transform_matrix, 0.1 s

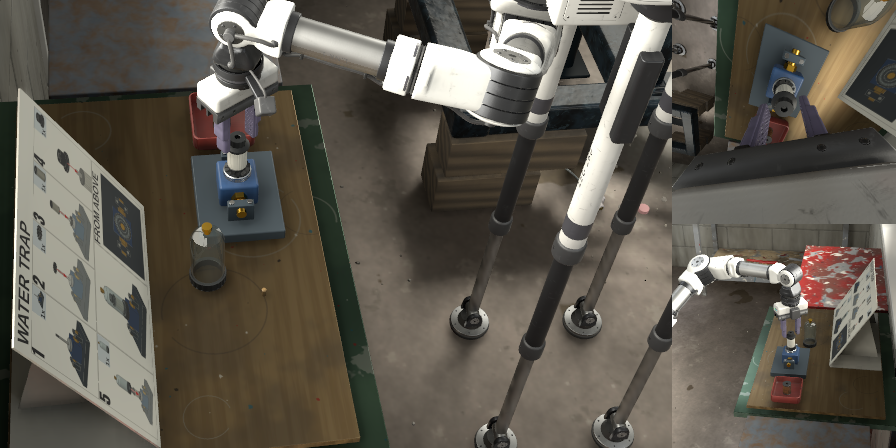R 716 210 158, 0 0 -100, 80 60 0, 41. Base. Camera 768 1371 1338, -12 -64 -76, -99 9 7
matrix: -0.597 0.802 0.000 0.716 0.802 0.597 -0.001 0.210 -0.001 -0.001 -1.000 0.158; gripper: 0.041
base: 0.000 0.000 0.000

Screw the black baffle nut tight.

matrix: -0.826 0.564 0.000 0.716 0.564 0.826 -0.001 0.210 -0.001 -0.001 -1.000 0.158; gripper: 0.012
